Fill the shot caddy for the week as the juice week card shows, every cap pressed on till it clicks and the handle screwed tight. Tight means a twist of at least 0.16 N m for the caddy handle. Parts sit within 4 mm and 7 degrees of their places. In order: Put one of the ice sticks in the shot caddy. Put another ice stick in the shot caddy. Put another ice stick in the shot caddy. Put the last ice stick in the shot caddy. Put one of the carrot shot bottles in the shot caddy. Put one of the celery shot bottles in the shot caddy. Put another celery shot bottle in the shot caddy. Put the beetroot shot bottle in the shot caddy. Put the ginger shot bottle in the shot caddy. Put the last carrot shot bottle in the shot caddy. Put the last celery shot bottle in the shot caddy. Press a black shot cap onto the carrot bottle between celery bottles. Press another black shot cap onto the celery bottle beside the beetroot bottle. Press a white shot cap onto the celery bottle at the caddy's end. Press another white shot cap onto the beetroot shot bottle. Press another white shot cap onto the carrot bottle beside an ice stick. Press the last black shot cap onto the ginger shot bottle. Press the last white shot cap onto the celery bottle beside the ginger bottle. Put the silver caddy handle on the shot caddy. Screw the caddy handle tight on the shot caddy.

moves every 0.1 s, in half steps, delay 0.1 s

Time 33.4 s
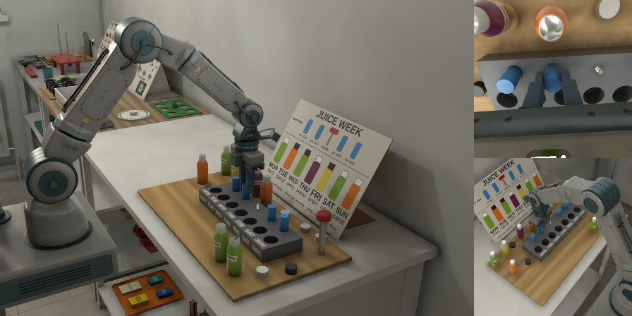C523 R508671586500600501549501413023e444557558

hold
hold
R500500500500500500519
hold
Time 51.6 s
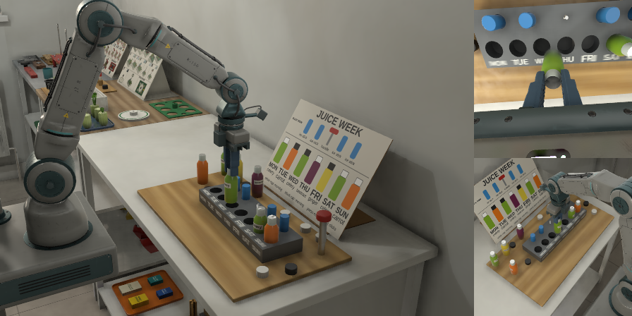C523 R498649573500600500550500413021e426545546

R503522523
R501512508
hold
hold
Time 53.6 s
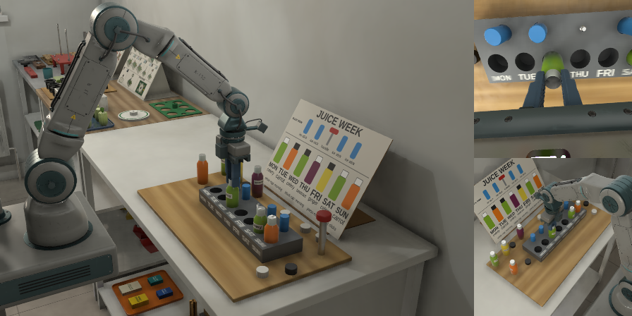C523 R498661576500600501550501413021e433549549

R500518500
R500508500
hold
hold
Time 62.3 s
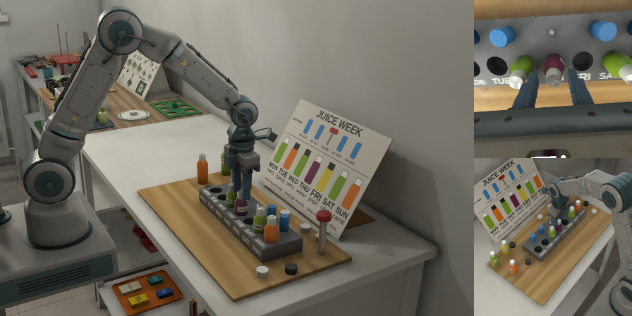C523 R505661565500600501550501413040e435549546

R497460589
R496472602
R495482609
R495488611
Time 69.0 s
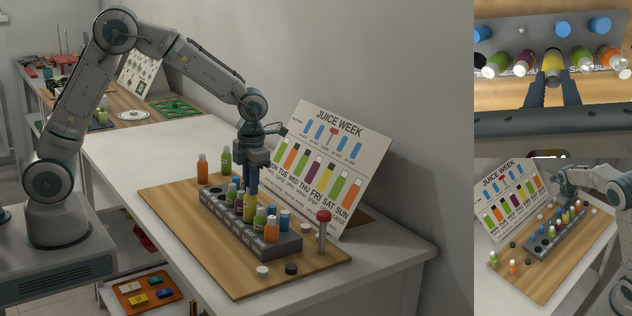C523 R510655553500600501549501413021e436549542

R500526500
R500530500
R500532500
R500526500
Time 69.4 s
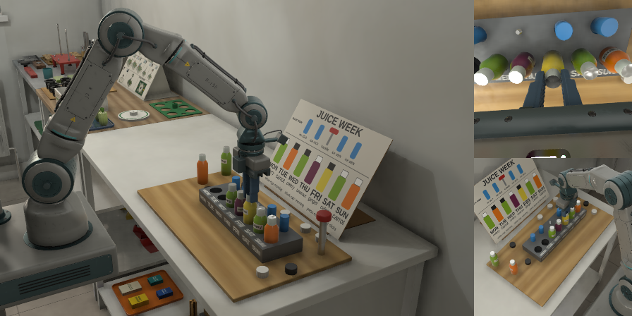C523 R510661553500600501549501413021e438551543

R502518499
R500508500
hold
hold
R500502500500498500519
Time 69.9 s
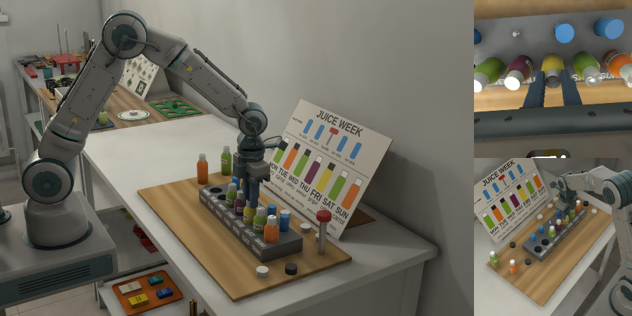C523 R511663553500600501549501413021e440552543

hold
R500502500500500500500
hold
R499488503
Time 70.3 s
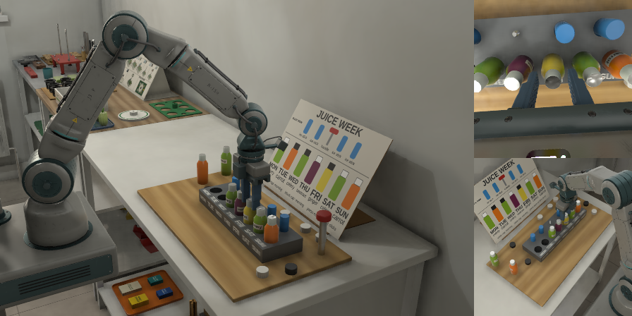C523 R510664553500600501549501413040e440552543

R497468508
R489452524
R476448550
R466456573
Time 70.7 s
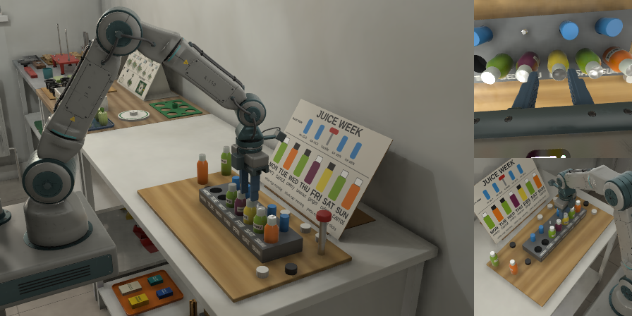C523 R508656558500600501549501413040e434549544

R460468589
R456478595
R455484598
R455488598
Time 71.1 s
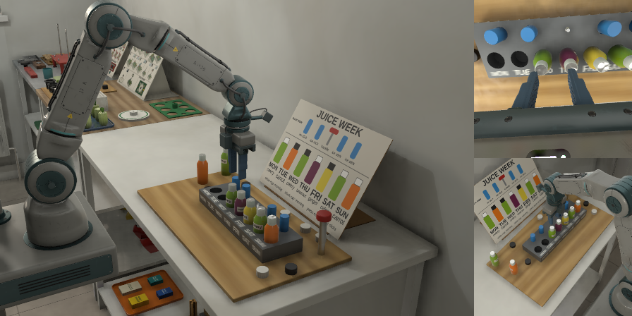C523 R500650577500600500549500413040e428546549

R455492598
R455496598
R457498597
R457498597
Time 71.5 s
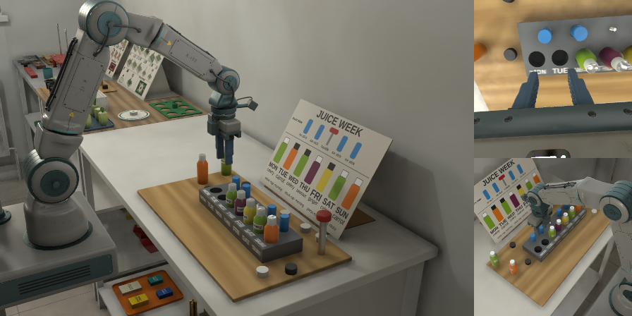C523 R490649597500600500549500413040e425546555

R457498597
R455502598
R455506598
R456512595
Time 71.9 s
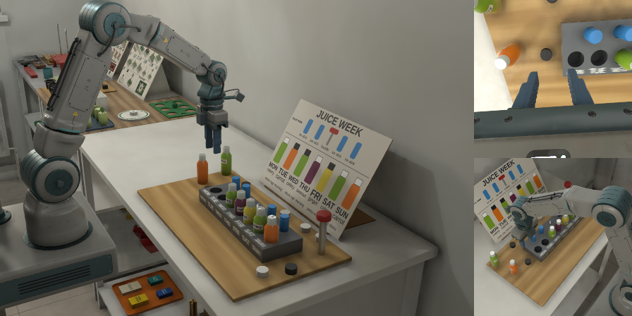C523 R482649615500600500549500413040e424548561

R458516590502500499500
R468524573
R480530545
R492526521
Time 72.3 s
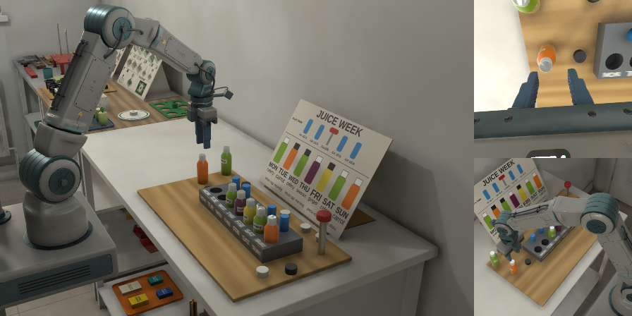C523 R474654632500600500549500413040e425552571

hold
hold
hold
hold
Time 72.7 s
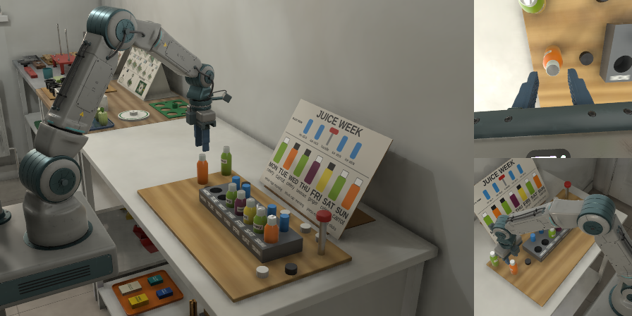C523 R474656633500600501549501413040e426553572

R500510500500500500503
R500522500
R500534500
R500538500
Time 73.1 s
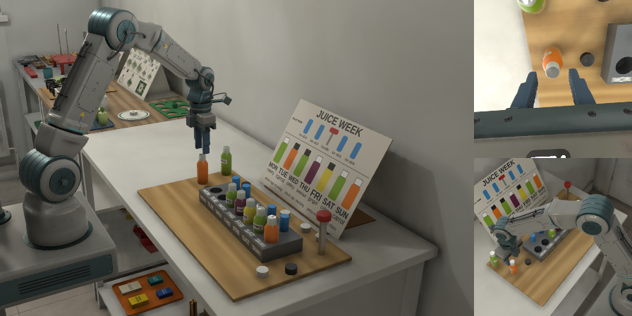C523 R474660633500600501549501413043e427554573

R500534500
R500524500
R500512500
R500504500
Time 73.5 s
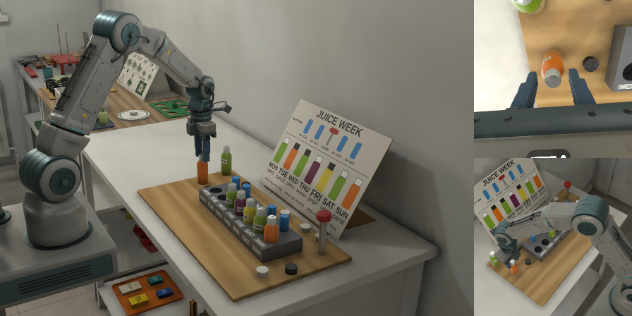C523 R474665633500600501549501413043e429555575

hold
hold
R500500500500500500460
R500498500500500500460
R500498500500500500460
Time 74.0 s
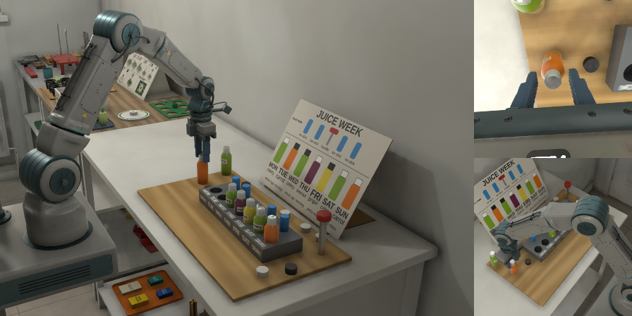C523 R474665633500600501549501413021e429555575

R500500500500500500479
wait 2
R500486496
R503464488
R512448467
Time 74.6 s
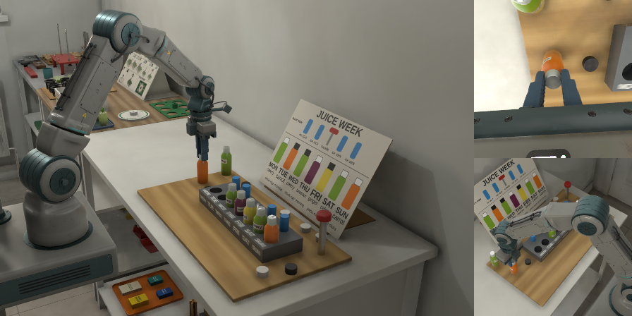C523 R474662632500600501549501413021e428554573

R525444437
R535450413
R540458400
R541468398
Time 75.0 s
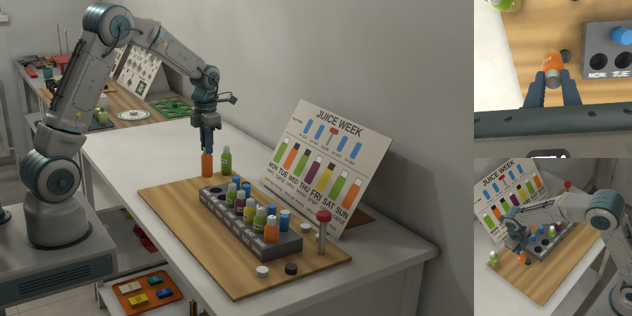C523 R479653619500600501549501413021e425550566

R542474395
R542482395
R541492398
R533506414
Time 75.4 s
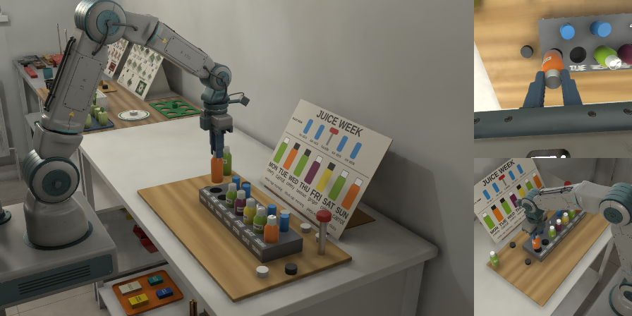C523 R488648598500600501549501413021e423546555

R524520444
R510522474
R503514492
hold
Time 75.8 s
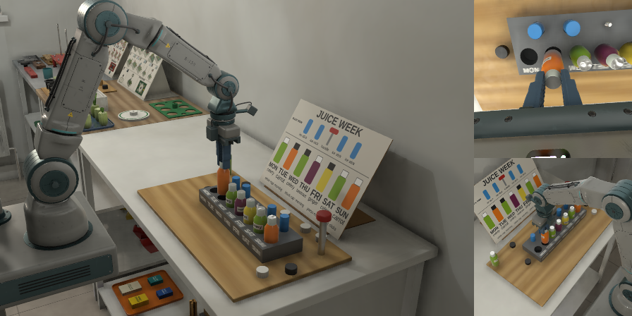C523 R492652587500600501549501413021e425546552

hold
hold
R502506499
R502512499
R502518499
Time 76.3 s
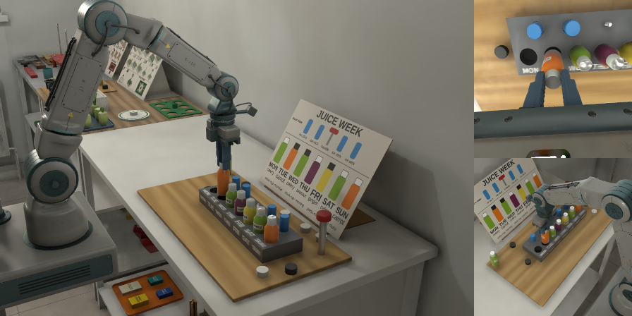C523 R492653587500600501549500413021e426546552

R500518500
R498522501
R500526500
R500532500
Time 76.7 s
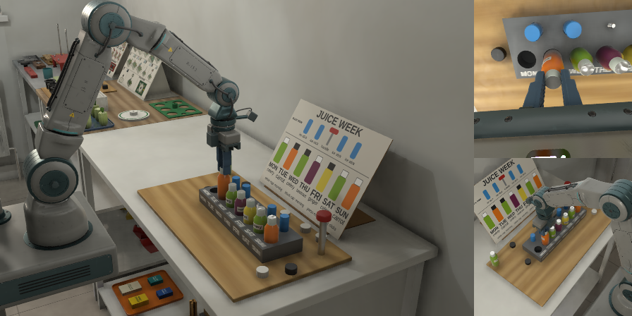C523 R492656587500600501549500413021e427547553

R500532500
R500526500
R500516500
R500508500
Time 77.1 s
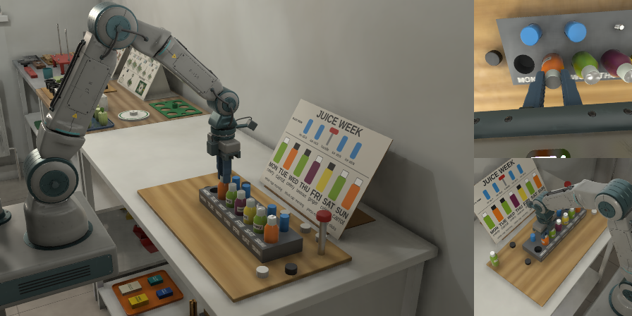C523 R492663587500600501549501413021e430548554

hold
hold
R500502500501500502519
hold
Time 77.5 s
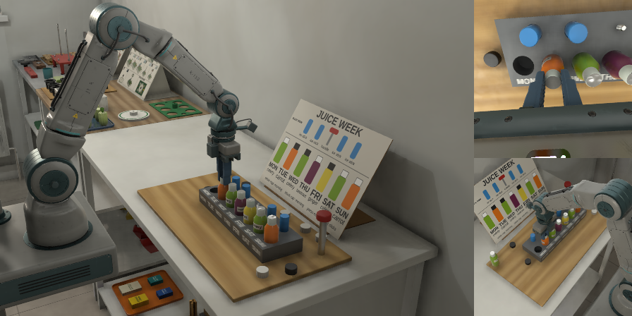C523 R492664587500600501549500413021e431549555

hold
hold
R499488503
R501470506
R500454524
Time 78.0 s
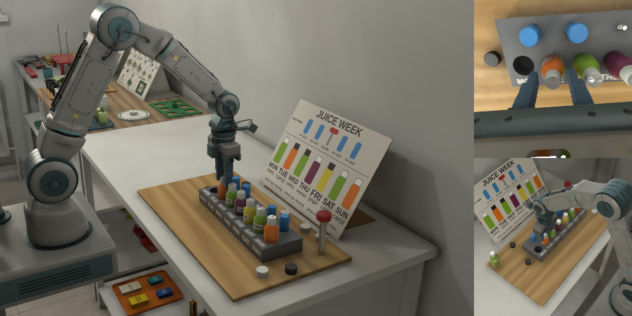C523 R492663587500600501549501413040e431549554

R500452550
R500460576
R500470591
R501480598
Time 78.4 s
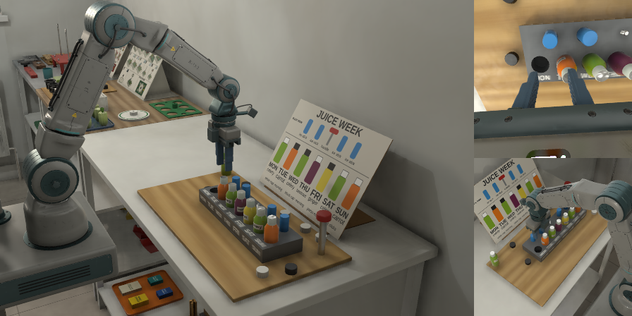C523 R492653599500600501549501413040e429549558

R502488601
R503492603
R501494604
R499496603
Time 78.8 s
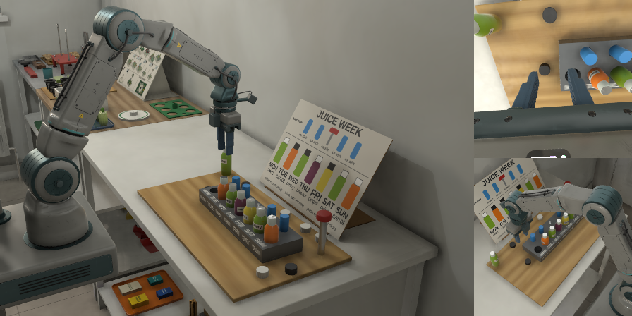C523 R493651620499600501549501413040e433555568

R499500603
R500506600
R502512595499498498500
R502518575
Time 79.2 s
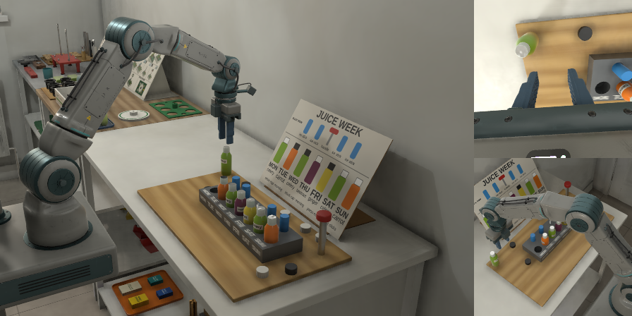C523 R492651641499600501549501413040e437564581

R501524548
R501522522
hold
R501502502
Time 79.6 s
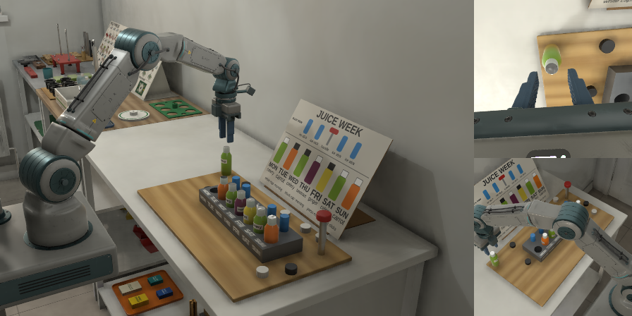C523 R493656650500600500550500413040e438568585

hold
hold
R500510500500500500503
R497522499
R498534501
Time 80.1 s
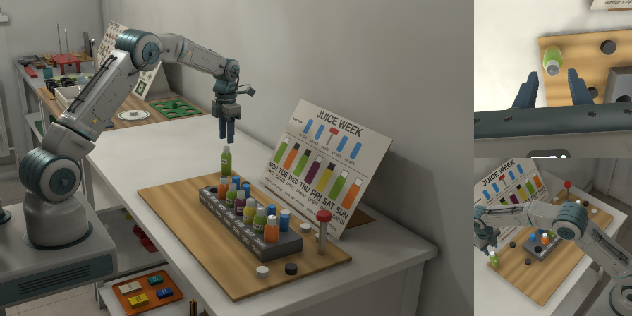C523 R493657650500600500550500413043e439569586

R500538500
R502532499
R500524500
R500512500
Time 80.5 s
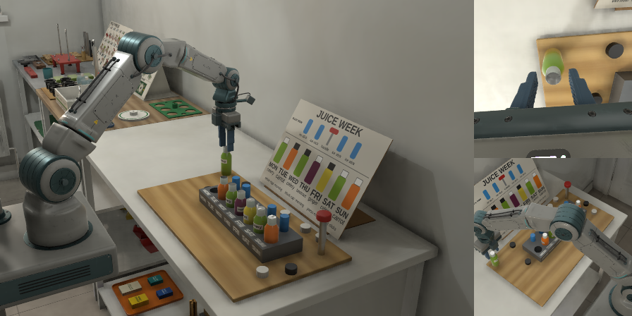C523 R493664650500600500550500413043e440571587

hold
hold
R499500498
R500500500502500499460
R500500500502500499460
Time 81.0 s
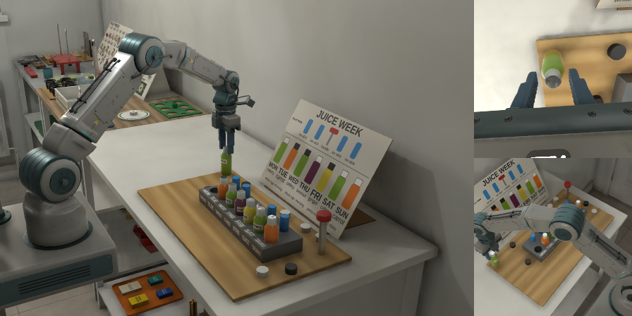C523 R492665650500600500550500413043e440571587

R500500500500500500461
hold
R499496498
R499482494
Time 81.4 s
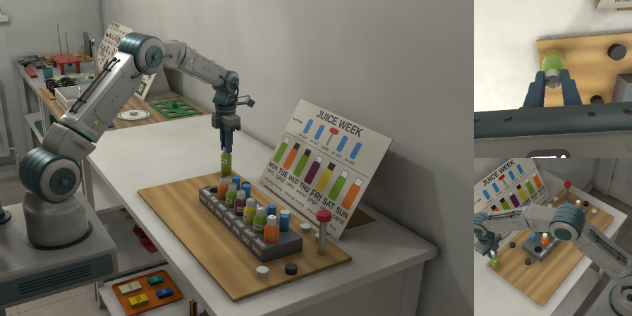C523 R492665650500600501550501413021e440571587

R497464484
R495454459
R492454431
R490458411
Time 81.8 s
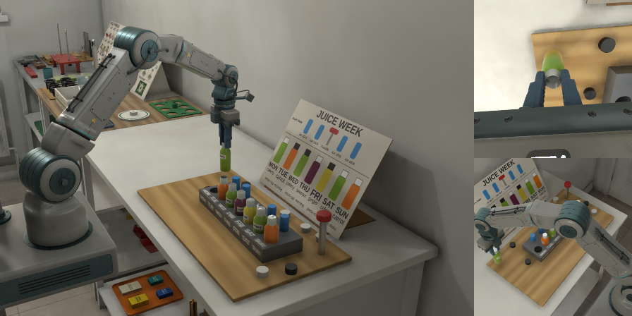C523 R492657642500600501550501413021e437564581

R487464403
R487468403501502502500
R486472402
R488476401
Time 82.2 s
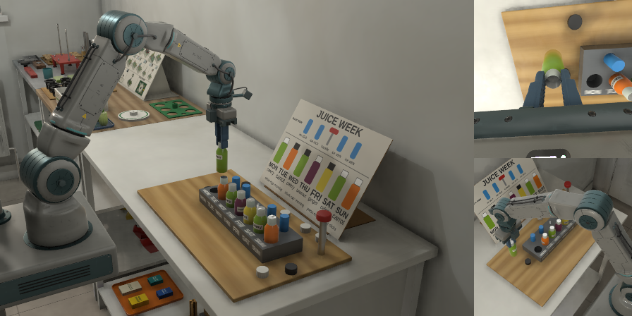C523 R489651625500600502549501413021e432555571

R486482402
R488492405
R489502413
R493514438
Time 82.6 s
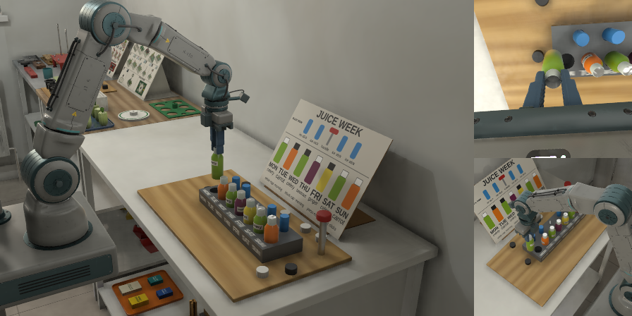C523 R486649603500600502549501413021e424546557

R497522467
R499518487498500501500
R499508498
hold
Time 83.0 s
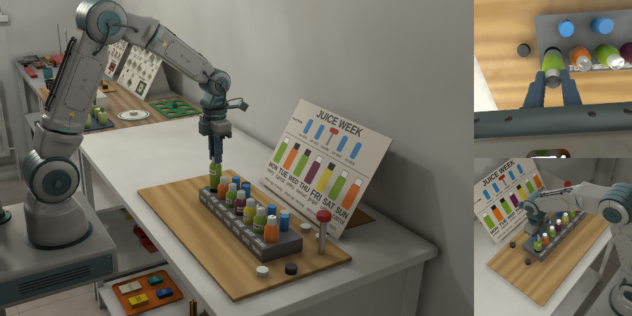C523 R486652599500600501549501413021e424546555

hold
R501506502
R501512502
R500516500
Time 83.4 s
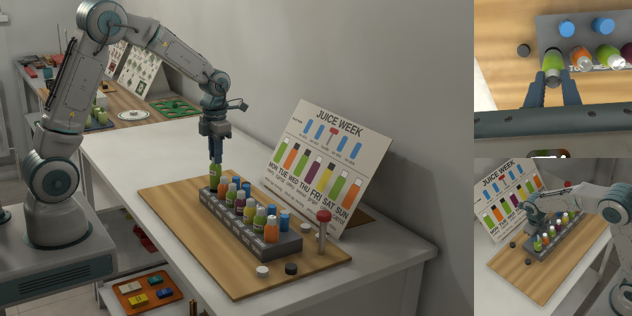C523 R486653599500600501549501413021e424546556

R500516500
R500522500
R500528500
R500532500
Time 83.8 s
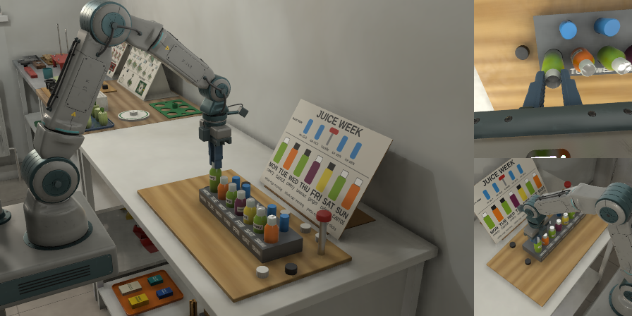C523 R486657599500600501549501413021e426547557

R500530500
R502524499
R500518500
R500510500
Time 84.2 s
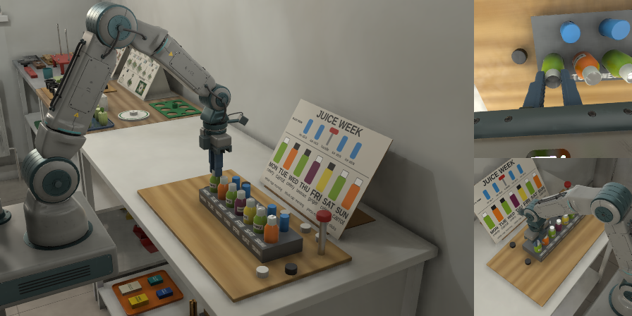C523 R486663599500600501549501413021e428549559

hold
hold
R500504500500500500519
hold
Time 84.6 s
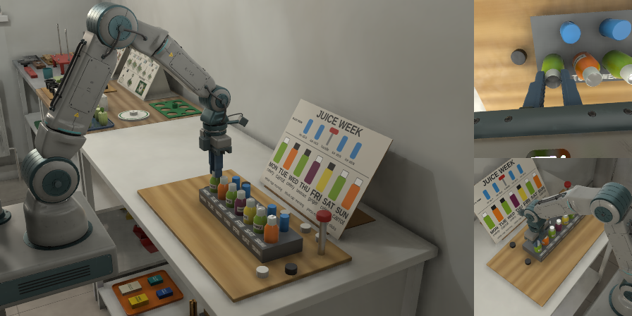C523 R486663599500600501549501413021e429549559

hold
hold
R500494500
R499478503500498500500
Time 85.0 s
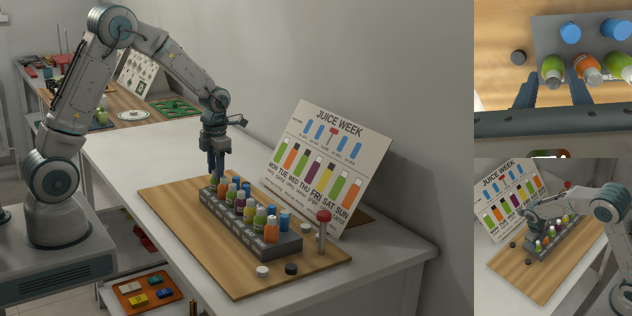C523 R486664599500600501549501413040e429549559

R497460508500494500500
R492460517500484500500
R490474522500474500500
R491486519500466500500
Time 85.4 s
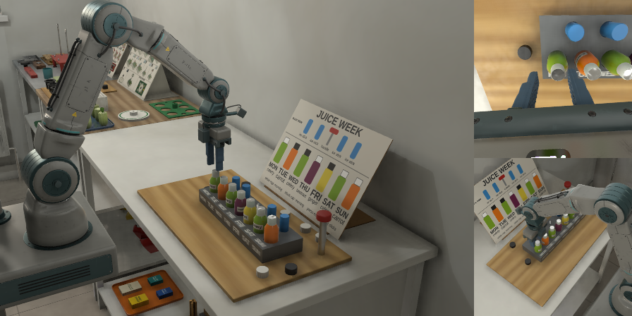C523 R485657602500600501558501419040e426547558

R492492517500464500500
R493496514500464500500
R493500514500464500500
R495500513500466500500
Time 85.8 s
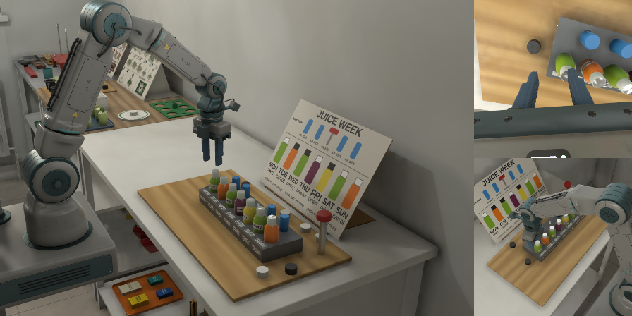C523 R483656605500600501577501436040e426547557

R494500511500466500500
R496502511500466500500
R494502511500464500500
R495504513500464500500
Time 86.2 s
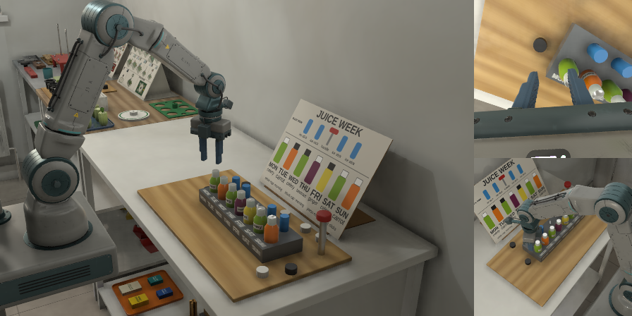C523 R482656608500600501590501457040e427548557

R495504513500464500500
R495508513499466498500
R493512514499466498500
R490524517500464500500
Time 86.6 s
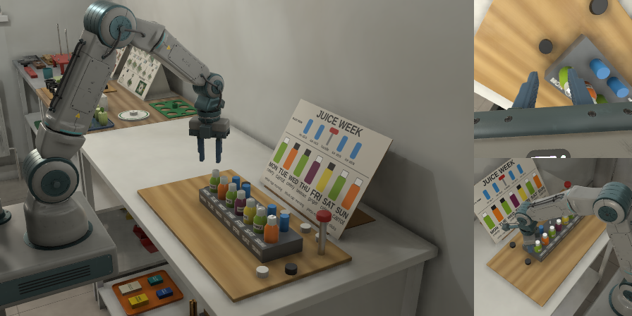C523 R481657610500600501598500481040e428549558

R493538518498466501500e528516510
R495562518500476500500
R496580515500488500500
R495574509500494500500
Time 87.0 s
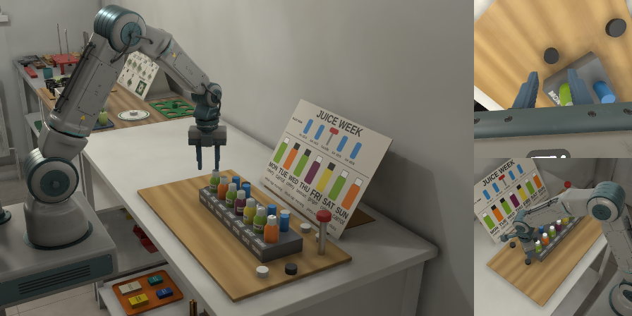C523 R479669614500600501600500499040e435553562

R498554505
R500526500
hold
R500500500
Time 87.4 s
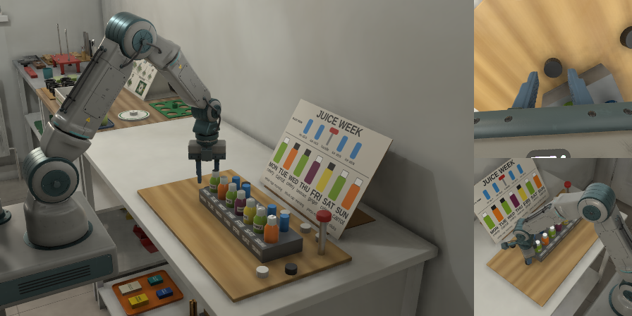C523 R479676614500600501600500500040e438556564

hold
R500502500500500500506
R500510500
R500522500
R500530500
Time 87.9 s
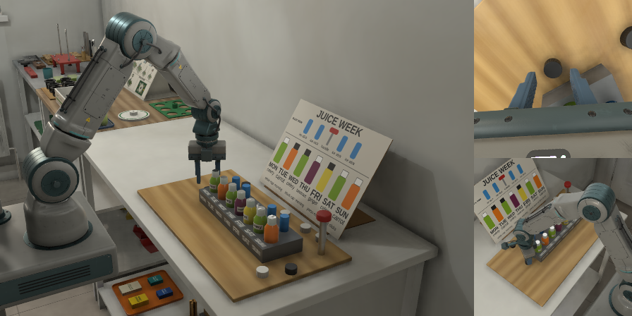C523 R479678614500600501600500500046e439557565

R500534500
R500530500
R500524500
R501512502
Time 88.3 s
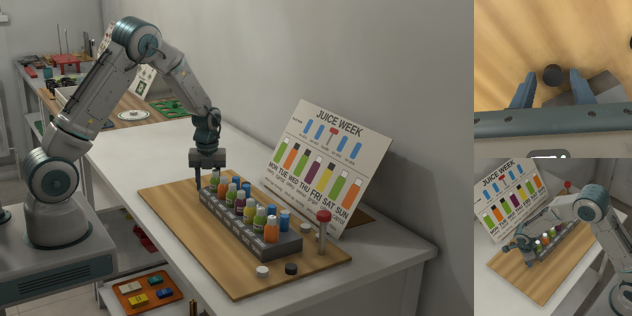C523 R479683614500600501600500500046e441559567

R500504500
hold
hold
R500500500500500500460
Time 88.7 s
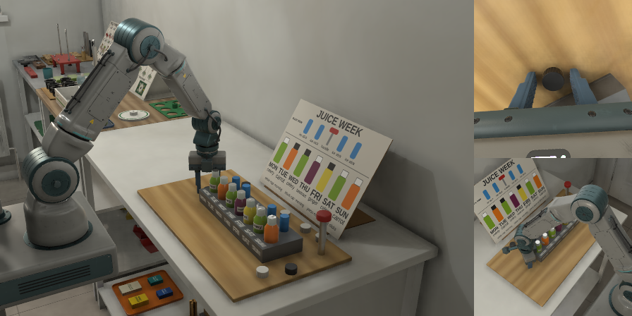C523 R479685615500600501600500500046e442560568

R500500500500500500460
R500500500500500500460
R500500500500500500490
R500486500500500500490
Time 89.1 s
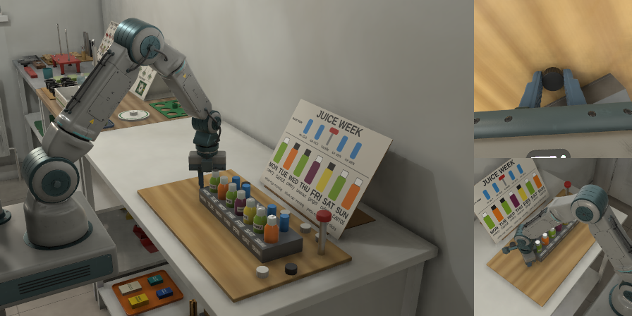C523 R479685615500600501600500500028e442560568

R500462500500500500490
R500434496
R503412492500502500500
R506400484500506500500
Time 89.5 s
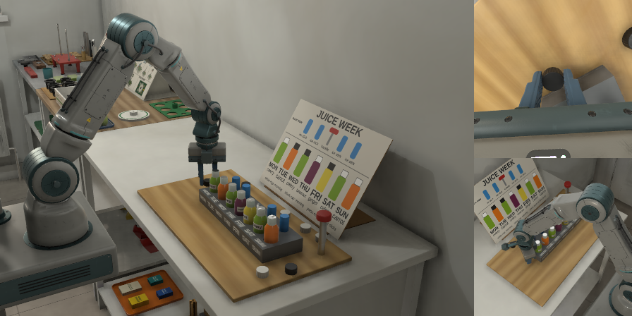C523 R479673614500600501600500500028e437555563

R512398473500510500500
R515410463500518500500
R519432457501528502500
R518456460499534503500
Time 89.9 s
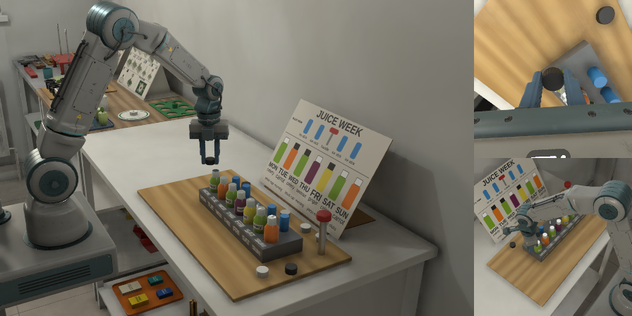C523 R482656608500600501600500490028e430549557

R517474462498536501500
R516482467500536500500
R516486467500536500500
R515490465500536500500
